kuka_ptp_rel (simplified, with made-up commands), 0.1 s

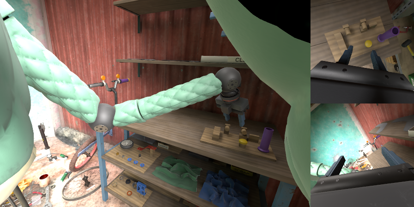R joints 37 20 -14 111 -80 73 -17, 740 -56 1305, 3 100 -7, 94 -5 -33, 110. L joints 38 4 -48 93 15 -89 33, 824 -147 938, 48 -15 -87, -30 -95 0, 54. Torso joints 811. Base. Camera 153 -271 1183, 72 63 -29, 66 -75 3

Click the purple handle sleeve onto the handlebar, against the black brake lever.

L: PTP_REL {A1 0.68, A2 -1.76, A3 -0.62, A4 -2.26, A5 -0.41, A6 0.88, A7 -0.19}
